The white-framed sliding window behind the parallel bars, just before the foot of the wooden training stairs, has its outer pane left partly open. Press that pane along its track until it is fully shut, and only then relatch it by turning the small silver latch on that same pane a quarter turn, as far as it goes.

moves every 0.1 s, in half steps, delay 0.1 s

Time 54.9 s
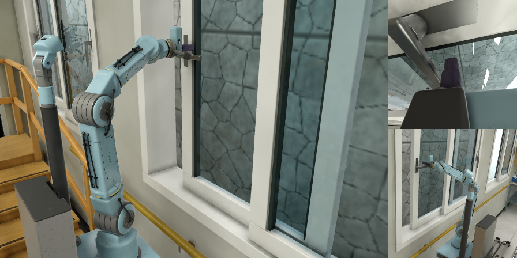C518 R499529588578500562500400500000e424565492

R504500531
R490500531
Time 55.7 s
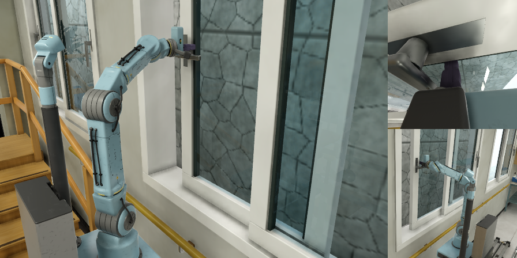C518 R496529597581501558501400500000e427565502

R402498627
R409498618
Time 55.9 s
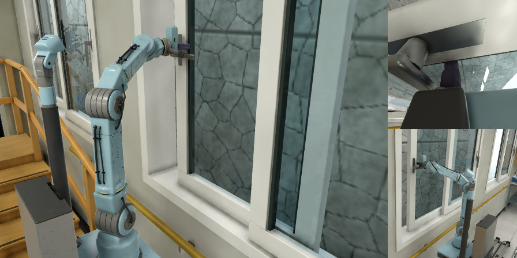C518 R489529607581501559501400500000e429565509

R416498606
R421498601
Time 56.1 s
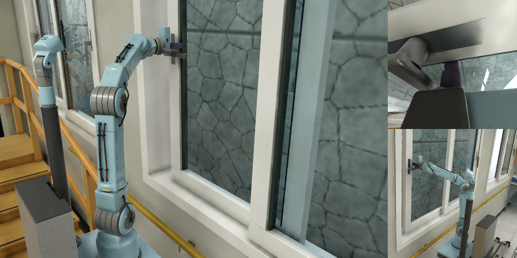C518 R481529616580501559501400500000e430566516

R421498599
R431498588
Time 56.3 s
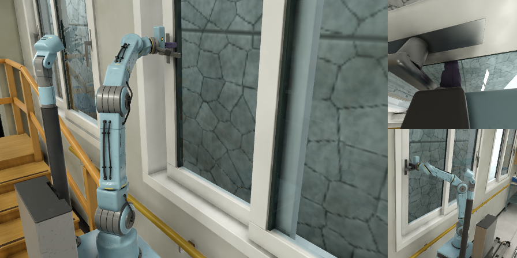C518 R476529622581501559501400500000e431567523

R443498573
R455498557
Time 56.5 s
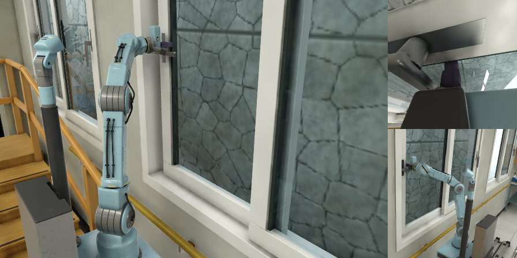C518 R471529629580501560501400500000e431568528

R462500546
R465502542
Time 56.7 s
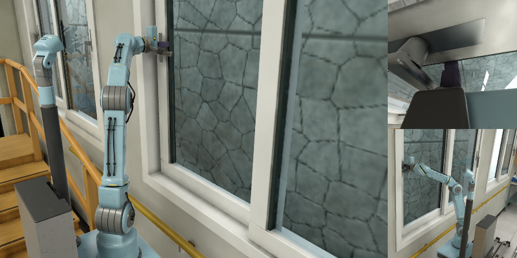C518 R469529631580501560501400500000e431569531

R462502544
R460504547
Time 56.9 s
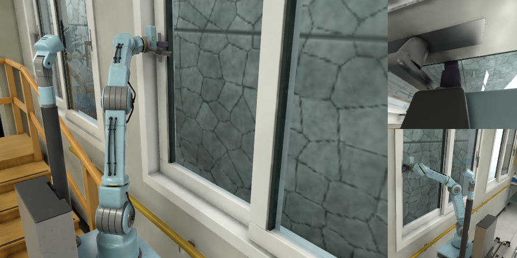C518 R468529632580501560501400500000e431569533

R460504547
R460504549
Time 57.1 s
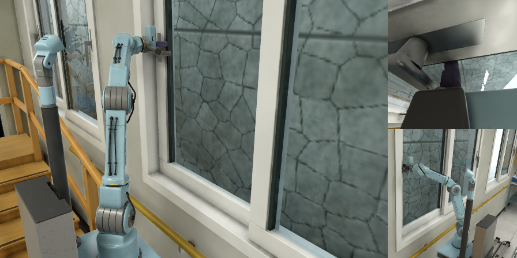C518 R468529633581501559501400500000e430570534

hold
hold
